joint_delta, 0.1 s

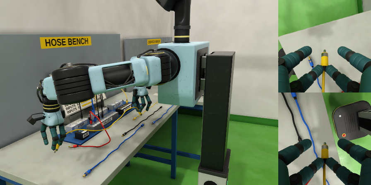R joints 98 55 -115 136 81 -75 -84, 321 -164 176, -1 -1 -100, -96 26 1, 40, tips 19 -28 131, 19 29 131, -19 10 132, -19 -9 132. L joints 87 69 -99 104 83 -78 -159, 461 338 175, 3 4 -100, 96 -27 2, 40, tips 19 28 131, 19 -28 131, -19 -9 132, -19 9 132. Torso joints 834. Base. Camera -185 890 574, 43 -87 -25, -90 -43 -2

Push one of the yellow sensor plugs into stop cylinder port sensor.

R518564535465562540300499t500500500i500500500m500484492r500516492 L504612530594587494555501t500500501i500500500m500516492r500483492 B500500500
